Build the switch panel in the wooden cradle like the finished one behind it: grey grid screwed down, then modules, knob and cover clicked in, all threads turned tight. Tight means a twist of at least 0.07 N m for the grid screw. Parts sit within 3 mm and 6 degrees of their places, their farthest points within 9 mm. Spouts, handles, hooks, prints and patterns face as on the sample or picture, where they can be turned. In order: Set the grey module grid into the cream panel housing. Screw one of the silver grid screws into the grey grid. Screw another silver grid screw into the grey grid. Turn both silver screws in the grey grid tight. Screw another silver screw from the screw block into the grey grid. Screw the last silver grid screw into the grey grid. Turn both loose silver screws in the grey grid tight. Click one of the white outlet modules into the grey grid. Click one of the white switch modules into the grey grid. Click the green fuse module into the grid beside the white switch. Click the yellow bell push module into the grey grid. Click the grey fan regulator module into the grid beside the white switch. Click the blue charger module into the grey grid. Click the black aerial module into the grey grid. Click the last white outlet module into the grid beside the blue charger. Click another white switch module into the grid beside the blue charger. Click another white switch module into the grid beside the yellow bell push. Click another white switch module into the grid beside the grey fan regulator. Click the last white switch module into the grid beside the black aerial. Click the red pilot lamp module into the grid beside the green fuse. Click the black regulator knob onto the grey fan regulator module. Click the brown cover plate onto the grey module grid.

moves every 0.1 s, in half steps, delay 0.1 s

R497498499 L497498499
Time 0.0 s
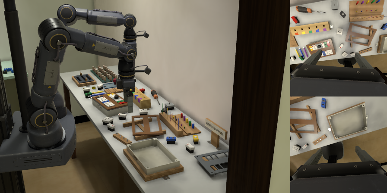C521 R475641594500600500519500402110e416554550 L474627704500600500519500402110e397558698

B502497502
B506489506
B511478511
B517466517
B522456523
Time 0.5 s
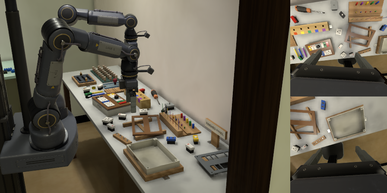C521 R479641592500600500521500402110e420554547 L476627702500600500521500402110e398558695

B526450526
B529445529
R498500501 B530443530
B531441531
B530444529
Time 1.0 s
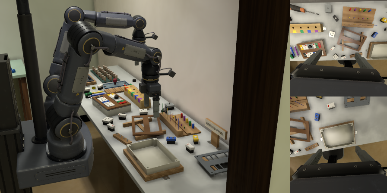C521 R501641579500600500531500405110e446554530 L487627688500600500531500405110e410558675

B527449527
B523455524
B519462520
B514473514
B508484508
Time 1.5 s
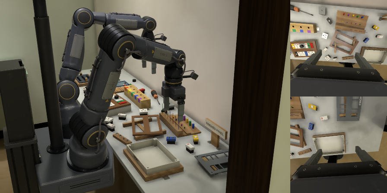C521 R522641570500600500539500408110e472554516 L498627677500600500539500408110e422558656

L495500504
hold
hold
hold
hold
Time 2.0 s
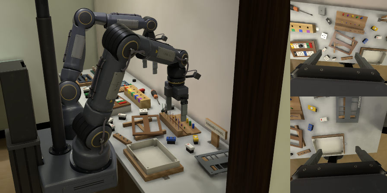C521 R523641570500600500540500408110e476554514 L499627676500600500540500409110e424558653

hold
hold
R508492497 L491490493500496500500
R522484496 L479484484500492500460
R549486495500502500500 L457486465500486500460
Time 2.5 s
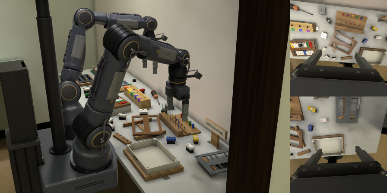C521 R525640569500600500540500408110e476554514 L498626676500600500542500409110e424557653

R579492494 L435494445500480500460
R605504491500504500500 L416506429500474500460
R617514489 L407518421500470500460
R620530490499504498500 L405538422500468500460
R614544492499504498500 L412554428500470500460
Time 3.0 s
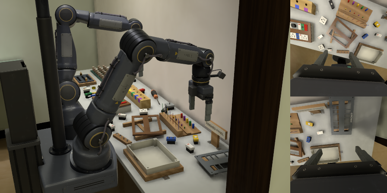C521 R549641568499600500538500407110e488559520 L479627659501600500560500420070e406553648

R605562491501504497500 L421574436498470501460
R593578491501504497500 L432588444498468501462
R576596493501504497500 L444604452499468503500
R561608497500504500500 L455612464500470500500
R544614497500504500500 L464618473500470500500
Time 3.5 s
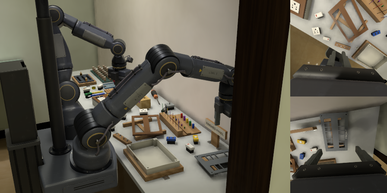C521 R574661566500600500534500406110e508574529 L462650645500600500580500440019e393553644

R526612497 L473618478500468500500
R515598499501502497500 L482616485500470500500
R506580500501502497500 L488614490500472500500
R500554500 L492602495499474498500
R497532499 L494582496499478498500
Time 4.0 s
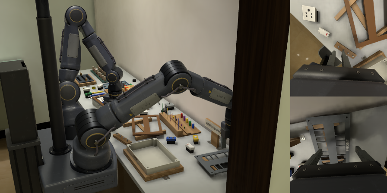C521 R580687566500600500532500405110e518589533 L456682640499600500593501464019e415554649

R497512499 L497554497
L499530498500494500500
L500514500
hold
hold
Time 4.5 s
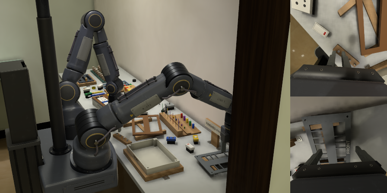C521 R580689566500600500532500405110e519591534 L456692640499600500596500472019e434559649

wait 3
L497498499
R496498500
hold
hold
R500498500
hold
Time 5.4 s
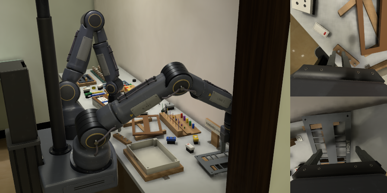C521 R579689566500600500532500405110e519591534 L456692640500600500596500472019e434559649

R496504501500502500500
R494512500
R494520500
R497522499
R498518501
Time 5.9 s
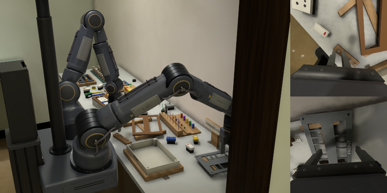C521 R579693566500600500531500405110e520592534 L456692640500600500596500472019e434559649

R500512500
R498508501
R497504499
hold
hold
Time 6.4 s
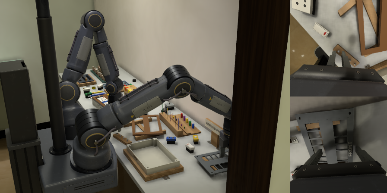C521 R579695566500600500531500405110e521593535 L456692640500600500596500472019e434559649

R500498500500500500460
R500498500500500500460
R498498501500500500460
hold
R497498499500500500460
R497498499500500500460
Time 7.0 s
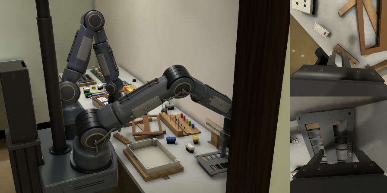C521 R579695566500600500531500405092e521594535 L456692640500600500596500472019e434559649

R497498499500500500490
R500498500500500500490
R500498500500500500490
hold
hold
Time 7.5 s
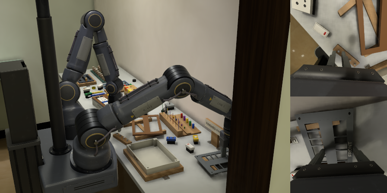C521 R579695566500600500531500405091e521594535 L456692640500600500596500472019e434559649

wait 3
R497492499
R495482498
R485468495
R474458488
R454452481500502500500
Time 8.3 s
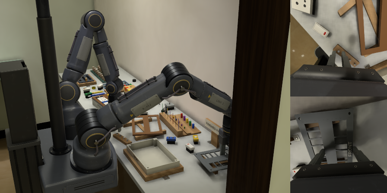C521 R577691565500600500531500405091e519591534 L456692640500600500596500472019e434559649

R433450474500508500500
R411454473500522500500
R397462474500536500500
R384470479498552501500e433432480
R378476488498566501500e429438488
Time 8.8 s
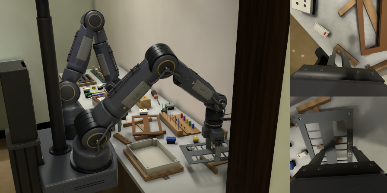C521 R556680559501600500513500401091e507573527 L456692640499600500596500472019e434559649

R375480497501578502500e429444499
R376484505501584502500
R378490515501586502500
R382494527500582500500
R383498537500578500500
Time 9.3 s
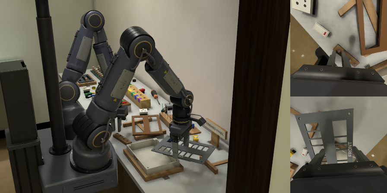C521 R525677560500600500444500417091e488558527 L456692640499600500596500472019e435559649

R385502547500572500500
R397510555501558502500
R407518560501542502500
R428526554500526500500
R446532545500512500500
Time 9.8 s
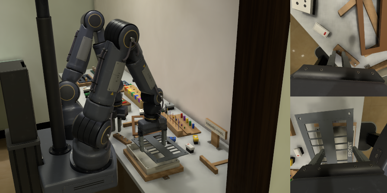C521 R497679573500600500410500457091e475554538 L456692640499600500596500472019e435559649

R472528529
R488524513
R497512503
hold
hold
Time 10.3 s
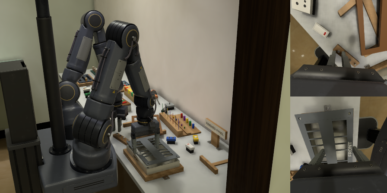C521 R492685579500600500409500459091e474556550 L456692640500600500596500472019e435559649

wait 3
R497502499502502499500 L498506501
R497504499 L498514501
R499506498 L500518500
R499508498 L500516500501502497500
R498510501 L500510500
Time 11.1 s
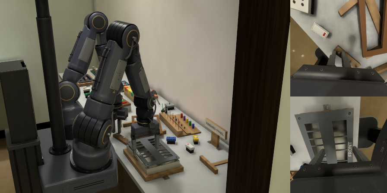C521 R492686579500600500408500460091e475556550 L456695640500600500596500472019e438560649

R497510499 L499506498500500500500
R497510499
R499508498
hold
R497500499
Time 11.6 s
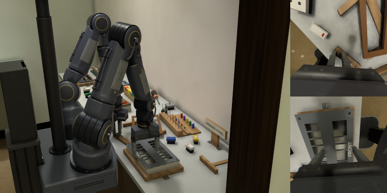C521 R492689579500600501408500460091e476558553 L456697640500600500596500472019e442561647

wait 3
L497500499500500500481
hold
hold
L500498500
hold
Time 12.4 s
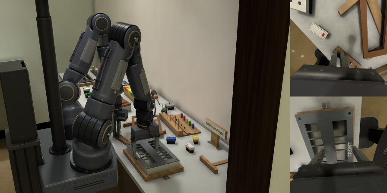C521 R492689579500600501408500460091e476558553 L456697640500600500596500472008e442562647

hold
hold
hold
R499502498500500500511
hold
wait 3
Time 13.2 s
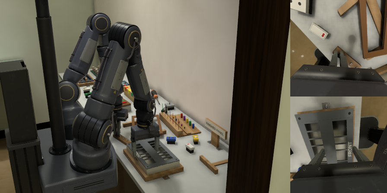C521 R492689579500600500408500460099e476558553 L456697640500600500596500472007e442561648

hold
R499496498 L499496498
R499484498500496500500 L499488498
R497470503500486500460 L499474498502492499500
R487462522500454500460 L500450500502460499500
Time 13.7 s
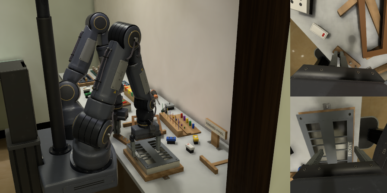C521 R492687579500600500409500458102e476557552 L456695640500600500596500472007e440561648

R477460543500422500460 L502428506500426500500
R468470563500402500500e508502493 L513420517500406500500
R464484575500394500500 L523424528500398500500
R461494580500388500460 L536436540500394500500
R458498584500386500460 L545448554500394500500
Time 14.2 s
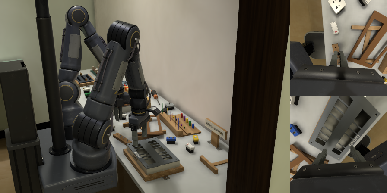C521 R485680593500600500466500406070e476556549 L460677645500600500589500545007e418554647

R458502582501388502460 L551466562500396500500
R459506579501388502460 L553482563500398500500
R461512578502388499464 L552494560502404499500e545510507
R462520576502388499500 L543502552502416499500
R466536564500394500500 L528510535502440499500
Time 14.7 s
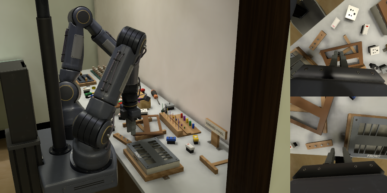C521 R474682615500600500563500422019e481564561 L474671661500600500519500598007e422554646

R475546548500406500500e533556554 L515512518502464499500
R486542525501436502500 L506508504502482499500
R494530507503468501500 L502502499
R497516499502490499500
hold
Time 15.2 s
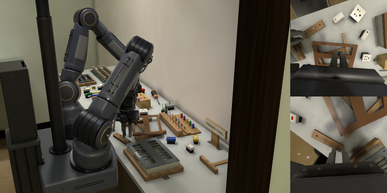C521 R470692623500600500596500472019e488575573 L477673665500600500494500600007e428556647

R499498498500500500500
hold
hold
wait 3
R500500496 L499498496
hold
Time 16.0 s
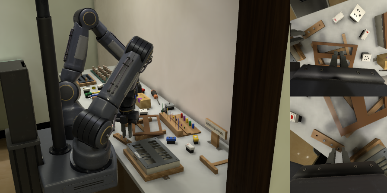C521 R470692623500600500596500472019e488576573 L477673665500600500494500600007e428556647

hold
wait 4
R499506498
R499514496
R499518496
R499514496
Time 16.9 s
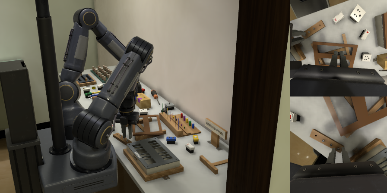C521 R470694623500600500596500472019e488576574 L476673665500600500494500600007e428556647

R499510498
R499508498
hold
hold
hold
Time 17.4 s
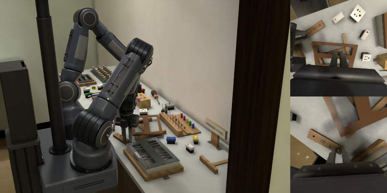C521 R470697623500600500596500472019e488578576 L476673665500600500494500600007e428556647

R499498498500500500481
hold
hold
hold
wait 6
R499486498
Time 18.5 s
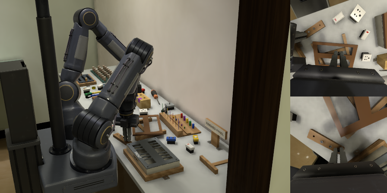C521 R470697623500600500596500472007e488578576 L476673665500600500494500600007e428556647

R500468496502492499500 L500496496
R510444486500458500500 L500490487
R523430470500422500500 L497484475
R543436450500402500500 L496486448e491490471
R558450432500392500500 L496490420e500486449
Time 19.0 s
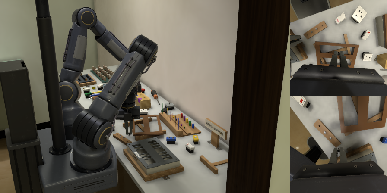C521 R474685619500600501600500510007e492574567 L476671662500600500494500600007e426555646

R569466421500388500500 L495496393e505482428
R572474418500386500500 L492498379e507484416
R571484416499386498500 L490500376e507486404
R570490419499388498500 L493498377e505492392
R572494418500386500500 L493502377e501500382
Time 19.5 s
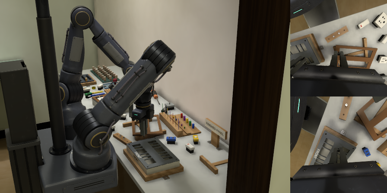C521 R492677599500600500544499590007e505573539 L475671633500600501494499600007e427551627

R573496420500388500500 L493506377e497508382
R570498419499388498500 L493516383e496516386
R569498421499388498500 L491524390e499522394
R569500421499390498500 L492536415e509528409
R568502424500394500500 L494544443e522532428
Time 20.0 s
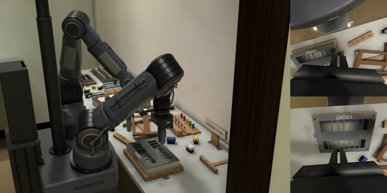C521 R511676578500600501447500585007e509577513 L474675603500600501494499600007e427553596

R559512435500404500500 L498542471e528528454
R548522446500414500500e508538446 L498532490e524520474
R527526469499444498500e515542467 L498516501e514510491
R509524490499474498500e518536485 Le506502498
R498516501499490498500e514522497
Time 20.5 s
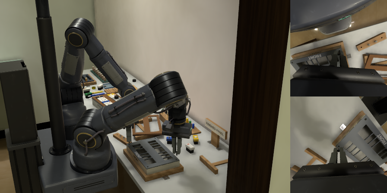C521 R524681564500600501405500531007e510586496 L474683597500600500494500600007e432559584

hold
hold
R498498501
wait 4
R497498503 L497500503
hold
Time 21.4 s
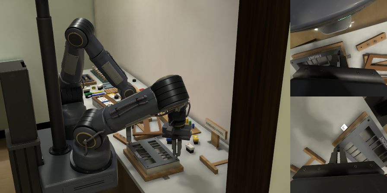C521 R524683564500600500404500529007e512589495 L474683598500600500494500600007e432559584

hold
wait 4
R496502501 L496502501
R496504501 L496504501e503506490
R496506501 L496506501e503510484
R496508500 L498508501e505510483
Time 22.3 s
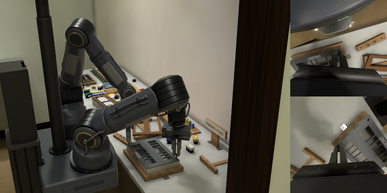C521 R523683565500600500404500529007e512589496 L473684598500600500494500600007e432560584

R496510500 L498510501e508510486
R496510501 L498510501e508510486
R499510503 L498508501e506510487
R498508501 L496510501e508510488
R498504501 Le510508492
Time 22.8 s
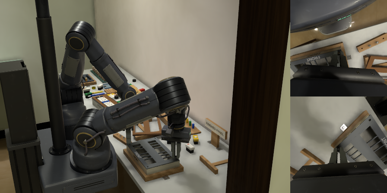C521 R523686564500600500404500529007e513590496 L473685598500600500494500600007e433562580

hold
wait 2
L496504501
L496496501
L496490501
L498484501
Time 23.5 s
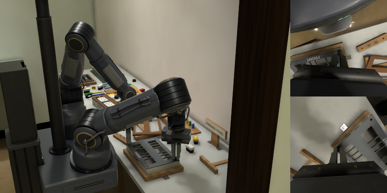C521 R523687564500600500404500529007e514591496 L473685598500600500495500600007e433562579

R498498501 L498488501e487500494
L498492501e492504490
Le497504491
hold
hold
